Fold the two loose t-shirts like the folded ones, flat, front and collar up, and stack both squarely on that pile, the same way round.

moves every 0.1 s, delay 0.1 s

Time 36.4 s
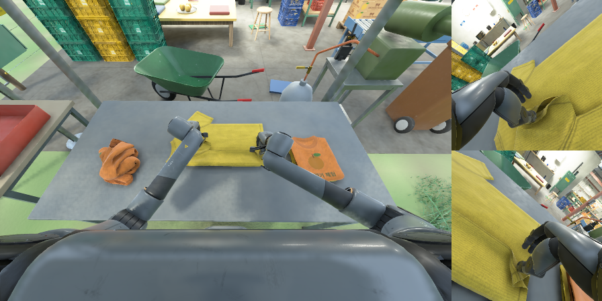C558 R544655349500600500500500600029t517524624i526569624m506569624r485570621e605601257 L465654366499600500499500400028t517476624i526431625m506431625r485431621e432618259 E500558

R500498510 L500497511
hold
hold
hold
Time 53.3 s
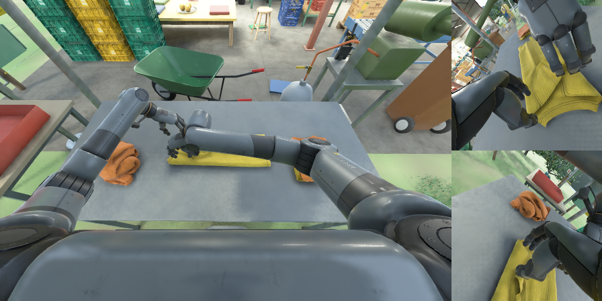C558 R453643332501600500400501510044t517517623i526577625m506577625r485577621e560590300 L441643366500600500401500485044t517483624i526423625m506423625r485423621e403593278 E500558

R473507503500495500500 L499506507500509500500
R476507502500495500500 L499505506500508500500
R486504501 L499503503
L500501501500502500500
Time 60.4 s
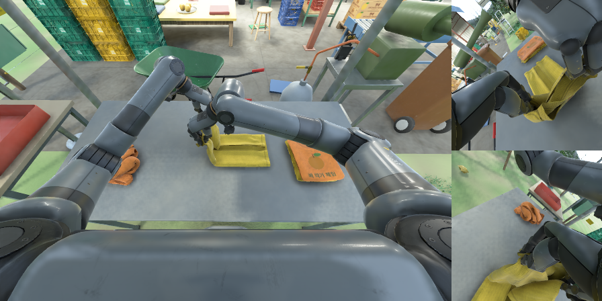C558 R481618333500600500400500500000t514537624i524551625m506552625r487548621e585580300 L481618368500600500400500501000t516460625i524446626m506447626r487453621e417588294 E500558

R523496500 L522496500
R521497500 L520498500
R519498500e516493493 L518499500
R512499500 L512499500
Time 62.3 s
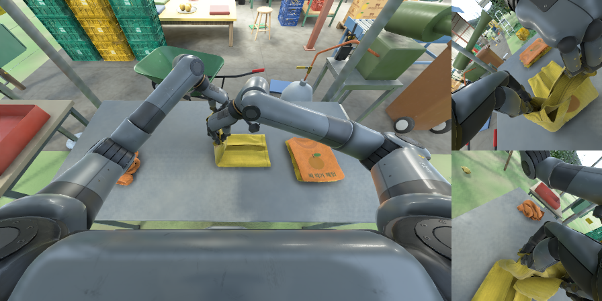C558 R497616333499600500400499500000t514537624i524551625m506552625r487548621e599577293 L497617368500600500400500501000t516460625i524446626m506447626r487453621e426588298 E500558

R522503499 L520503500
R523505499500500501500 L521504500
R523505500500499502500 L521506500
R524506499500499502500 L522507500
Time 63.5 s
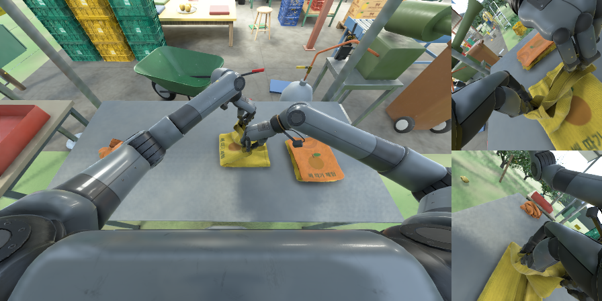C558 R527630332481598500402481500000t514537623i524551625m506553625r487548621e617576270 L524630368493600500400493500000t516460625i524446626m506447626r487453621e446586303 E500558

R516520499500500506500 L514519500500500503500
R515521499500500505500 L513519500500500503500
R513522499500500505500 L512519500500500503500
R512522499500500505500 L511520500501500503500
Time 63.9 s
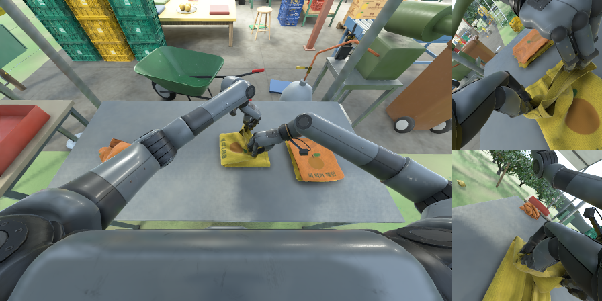C558 R534639332472596500404472501000t514537623i524551625m506553625r487548621e619579264 L530639368489599500401489500000t516460625i524446626m506447626r487453621e455585303 E500558

R510520500500500505500 L509519501501500503500
R508520500500499505500 L507518500500500503500
R507519499500500504500 L506516500500500502500
R505516499500500503500e497506498 L505515500501500502500e514493502
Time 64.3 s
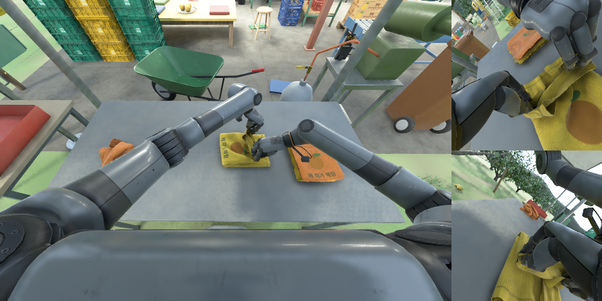C558 R537648332465594500406465500000t514537623i524551625m506553625r487548621e617585261 L534647369484599500401484500000t516460625i524446626m506447626r487453621e463583303 E500558

R503509500500500502500 L503509500e507495502
hold
hold
hold
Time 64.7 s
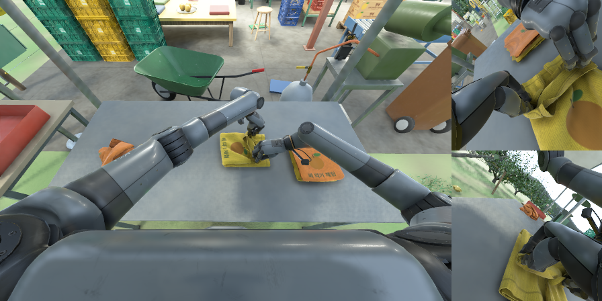C558 R538651332462593500407462500000t514537623i524551625m506553625r487548621e616587260 L535651369482598501402482500000t516460625i524446626m506447626r487453621e467581303 E500558

hold
hold
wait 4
R497496499500500499500 L500497500500500499500
R493492498500500498500 L500494499499500498500
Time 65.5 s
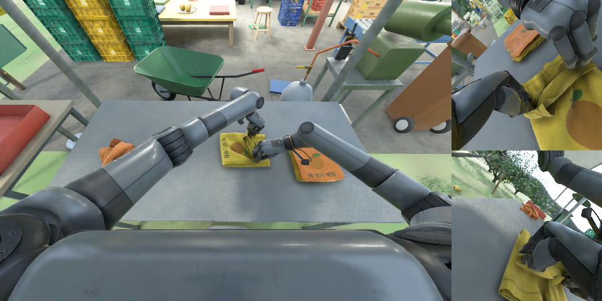C558 R538651332463593500407463500000t514537623i524551625m506553625r487548621e616587260 L535650369483598501402483500000t516460625i524446626m506447626r487453621e467581303 E500558

R491491498500500498500 L499493499499500497500
R490492498500500498500 L500494499500500497500
R492493498500500497500 L501495499500500497500
R494495498500500497500 L502497499500500496500
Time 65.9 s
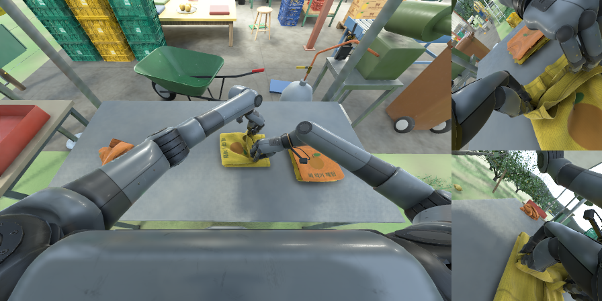C558 R535648331466594500406466501000t514537623i524551625m506553625r487548621e617584261 L536648368487599500401487500000t516460625i524446626m506447626r487453621e463583303 E500558

R497498498500500498500 L503499499500500496500
R498501498500500499500 L503501499500500497500
R499505499500500499500 L504504499500500498500
R500509499 L505506499500500498500
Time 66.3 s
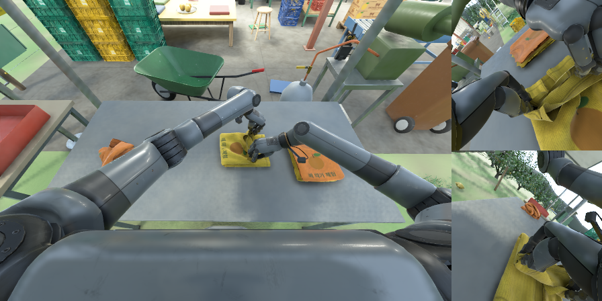C558 R534647330469595500405469501000t514537623i524551625m506553625r487548621e617584262 L537648368492600500400492500000t516460625i524446626m506447626r487453621e463584302 E500558

R501510499 L506507499500500498500
R502510499 L506507499
R501506500 L503505499
R500502500
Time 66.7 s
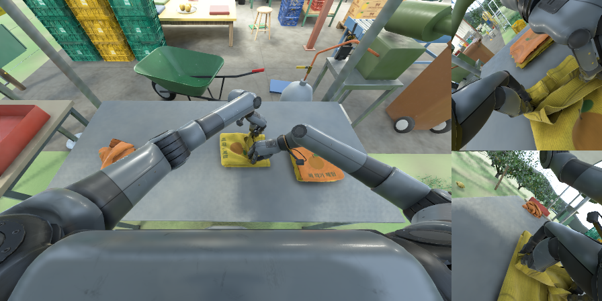C558 R534651330469595500405469501000t514537623i524551625m506553625r487548621e616585262 L539650367494600500400494500000t516460625i524446626m506447626r487453621e465584302 E500558

hold
hold
hold
R502500500500500496500 L502500500500500498500
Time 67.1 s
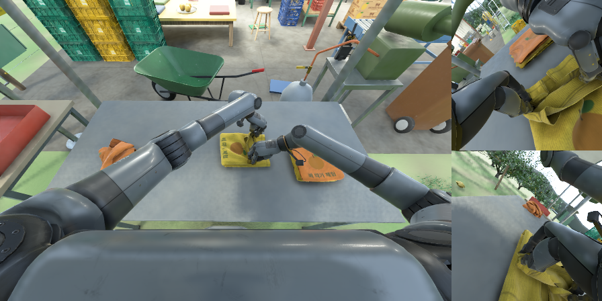C558 R534652330469595500405469500000t514537623i524551625m506553625r487548621e616586262 L539651367494600500400494500000t516460625i524446626m506447626r487453621e465584302 E500558

R503500500500500493500t507534483i498480490m500490494r500503500 L503500500500500496500t506463481i498522490m500511494r500497501
R502500500500500492500t505513494i500499498m500502497r499508500 L503500500500500496500t503486493i500503498m500498498r499492500
R502500500500500492500t503492500i501514500m500513500r498518500 L503500500500500496500t501510499i501490499m500487500r498481501
R503500500500500492500t503486500i502517499m500513499r499515500 L503501500500500496500t501516499i502484500m500484500r499485500
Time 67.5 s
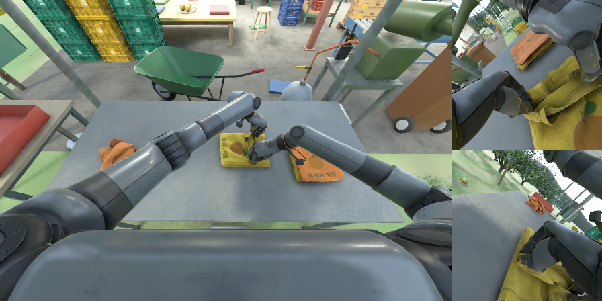C558 R535652330479598500402479500000t514539623i524553625m506556624r487553621e617583264 L541651367499600500400499500000t516460624i524445626m506445625r487448621e465585301 E500558

R503500500500500492500t503483501i502518499m500514500r499509499e502491507 L504501500500500497500t501519500i502483499m500485499r499491499
R503500500500500491500t501489501i501510500m500507500r499507500 L504501500500500497500t500512500i501490499m500493499r499493499
R503500500500500491500t500497500i500503500 L503500500500500496500t500504500i500498499
R502500499500500492500i500499500 L502501500500500496500t500499500m500501500
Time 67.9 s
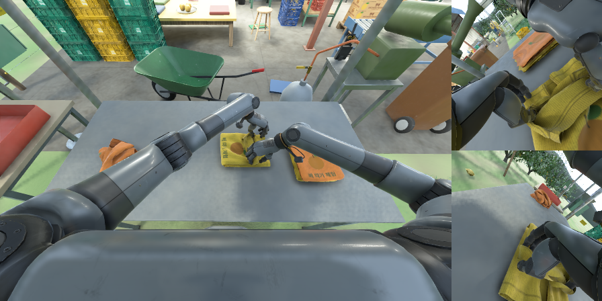C558 R537652330491600500400491500031t517523623i526571624m506570624r486567621e617580266 L542651367504600500400504501030t517477623i526429624m506430624r486434620e465585301 E500558

R503500500500500493500i500498500m500499500 L503501500500500496500t500499500e497499500
R509500500500500494500 L508501499500500495500e500496503
R515499500 L512499500500500494500e504493503
R519499500500500498500 L516498500500500494500e509491501
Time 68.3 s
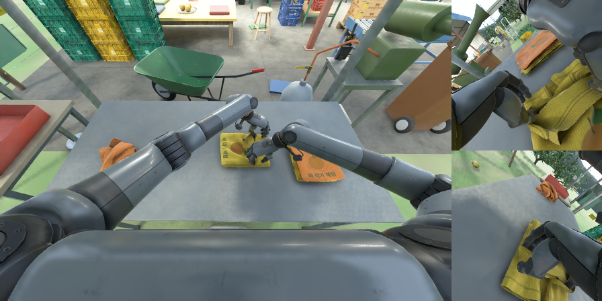C558 R540652330501600500400501500029t517524623i526569624m506569624r485569621e618579267 L545652367510599500401510501029t517476623i526430624m506431624r485431621e465585301 E500558

R521499500500500497500 L517498500500500493500e511490501
R521498499 L516496500500500493500e512490501
R521496500 L515493500500500493500e512489501
R522490500500501501500 L515486500e507488503
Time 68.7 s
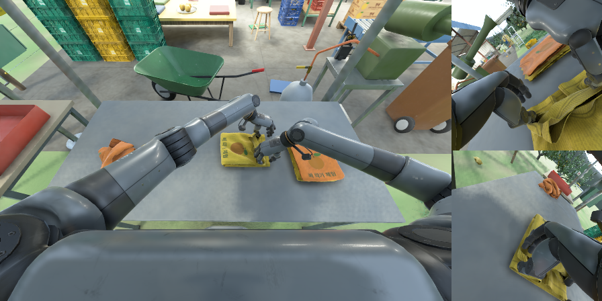C558 R548651330504600500400504500029t517524623i526569624m506569624r485569621e620575265 L552650367520598500402520500029t517476623i526430624m506431624r485431621e470580302 E500558

R522484499500502502500 L515479501e500486505
R517480498500503502500 L510476500e492488509
R511478498500503502500 L503477500500500501500e485489510
R505478497500504502500 L497479501500500502500e483491509
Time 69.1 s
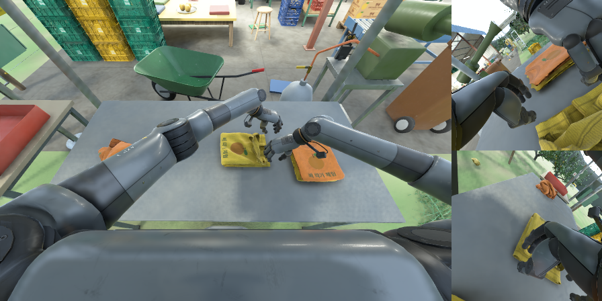C558 R557645329501600500400501503028t517524623i526569624m506569624r485569621e624568260 L558642368523597500403523500029t517476623i526430624m506431624r485431621e470575305 E500558

R501479495500506501500 L492481502500500502500e482492509
R499479493500506500500 L488482503500500503500
R499480492500506500500 L485483503
R500481491499505500500 L483485503500500502500
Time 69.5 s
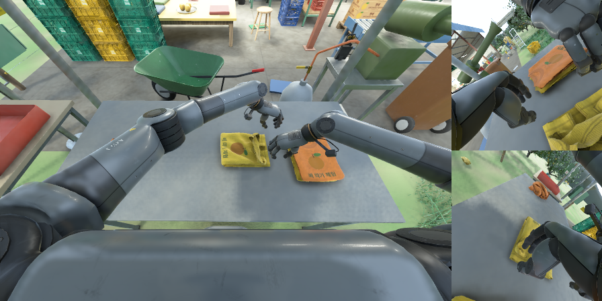C558 R559635327500600500401500512028t517524623i526569624m506569624r485569621e628558255 L554633369519598500402519500029t517476623i526430624m506431624r485431621e460570309 E500558

R500483492500504500500 L483488504500500502500
R499491495500503500500 L489493503
hold
hold
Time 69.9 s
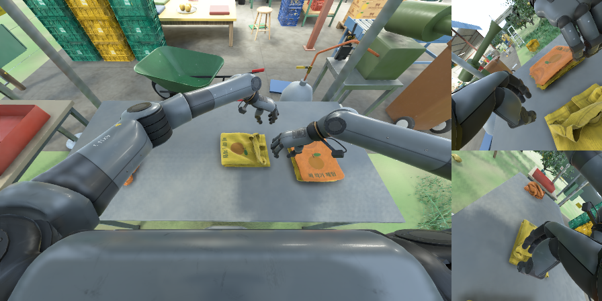C558 R559629325500600500402500518028t517524623i526569624m506569624r485569621e629552253 L549629370517598500402517500029t517476623i526430624m506431624r485431621e455569311 E500558

hold
R500500498500503500500t500497500i500504500m500504500r500504500 L497500500t500504500i500497500m500496500r500496500
R498500496500507501500t500492500i501508500m500509500r499509500 L493500499t500508500i501492500m500491500r499492500
R497500494501509501500m500508500r499508500 L490500499
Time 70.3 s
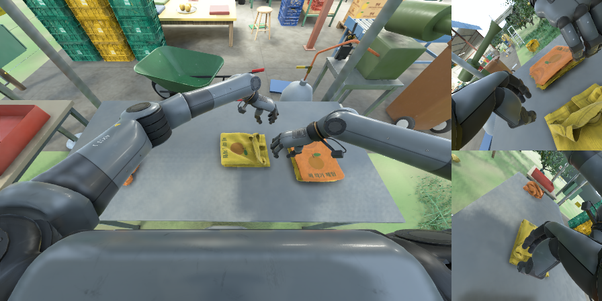C558 R558629324500600500402500520029t517524623i526570624m506570624r485570621e629552252 L548629370517599500401517500030t517476623i526430624m506430624r485430621e454569311 E500558

R497500494501510501500 L490500500500500499500
R497501495501511501500i500502500 L490500500
R497502495501512501500 L489500500
R496502494501512501500 L489500500500501500500
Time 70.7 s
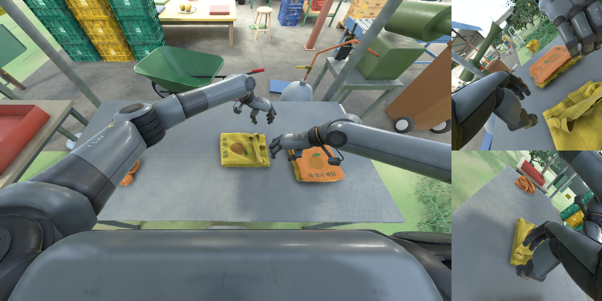C558 R557629322498600501406498534044t517516623i526577624m506577624r485578621e629547249 L544629370518598500402518500044t517483623i526423624m506422624r485423621e450570311 E500558

R495501494501512501500 L489500500500501499500
R494501494501513501500 L489501499
R493501494501513502500 L488501500
R493501495501513502500 L488500500
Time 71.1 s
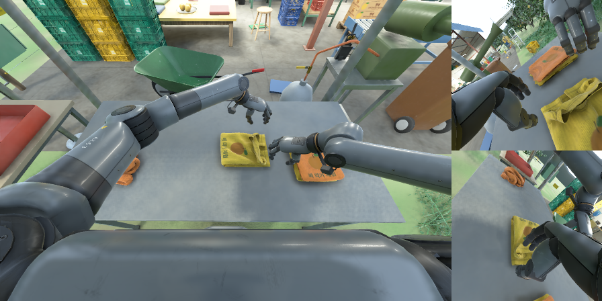C558 R555630320498600503414497552045t517516623i526577624m506578624r485578621e629543246 L539629370519598500402519501045t517484623i526423624m506422624r485423621e445571310 E500558

R493502496501514502500 L488500500500501499500
R492502496501515502500e502518488 L488501500
R492502497501515501500 L487501500
R492501499502515501500e501502503 L487501500499500499500
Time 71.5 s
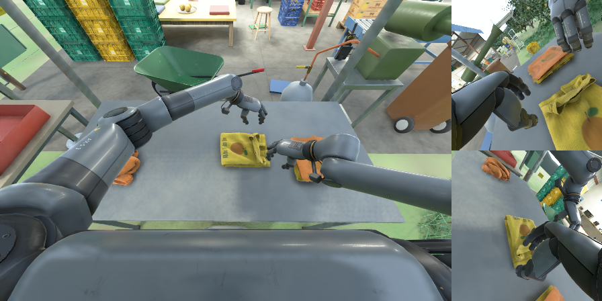C558 R552631317496600504429494570045t517516623i526577624m506578624r485578621e630551240 L533630370520598500402520502045t517484623i526423624m506422624r485423621e439572310 E500558

R491501499502515502500e500488514 L488501499
R492501500502513501500e499488517 L489501500
R492502500501511501500e497492519 L491501500500501499500
R493501500501509501500e497490520 L492500500
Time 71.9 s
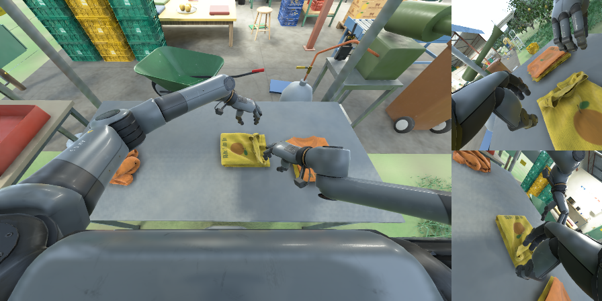C558 R549632317496600507443492582045t517516623i526577624m506578624r485578621e630548245 L529630370521598499402521502045t517484623i526423624m506422624r485423621e436573309 E500558

R493501500501509501500e496489522 L492501500e494498500
R493501500501510501500e495489525 L493501500
R492502500501510501500e494492526 L493501500
R490502499501511501500e491493531 L491501500
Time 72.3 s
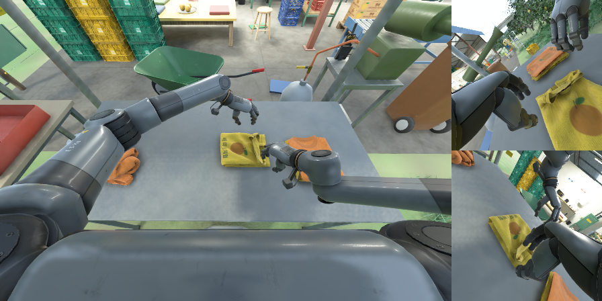C558 R545632317496599510456489589045t517516623i526577624m506578624r485578621e628543255 L525630370522598499402522503045t517484623i526423624m506422624r485423621e434573309 E500558

R487502499501513501500e486492541 L489501500500501499500
R484502500502515501500e479491552 L488501500
R483503501502516500500e473494556 L487502500500500499500
R484504502502516500500e471502550 L487502500500500499500
